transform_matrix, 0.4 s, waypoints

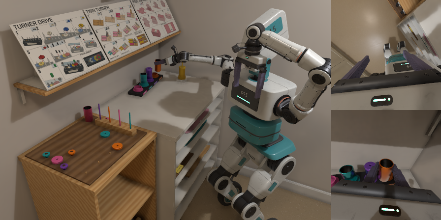R 213 -863 162, 35 -87 -36, -93 -37 0, 49. L 274 133 351, 0 0 -100, 0 -100 0, 128. Base. Camera 1142 981 876, -42 -77 -48, -88 47 0
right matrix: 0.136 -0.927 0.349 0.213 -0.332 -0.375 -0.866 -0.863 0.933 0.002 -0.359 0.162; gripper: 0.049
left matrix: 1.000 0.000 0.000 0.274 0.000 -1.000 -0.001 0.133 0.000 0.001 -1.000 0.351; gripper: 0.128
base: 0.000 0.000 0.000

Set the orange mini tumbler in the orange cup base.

right matrix: 0.134 -0.942 0.307 0.211 -0.360 -0.335 -0.871 -0.920 0.923 0.006 -0.384 0.139; gripper: 0.038
left matrix: 1.000 0.000 0.000 0.275 0.000 -1.000 -0.001 0.133 0.000 0.001 -1.000 0.351
